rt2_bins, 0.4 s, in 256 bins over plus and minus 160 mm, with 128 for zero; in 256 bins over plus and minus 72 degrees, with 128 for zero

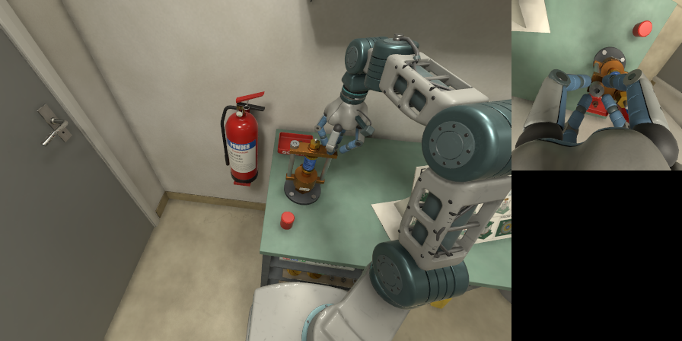R 539 4 1070, 0 0 -100, 43 90 0, 34, tips 0 -27 157, 26 0 157, 0 27 158, -26 0 157. Base. Camera 15 173 1559, 62 8 -78, 13 -99 0

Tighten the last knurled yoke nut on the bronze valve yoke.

0 128 128 128 128 128 219 205 128 130 128 126 128 128 128 126 128 130 128 127 128 128 128
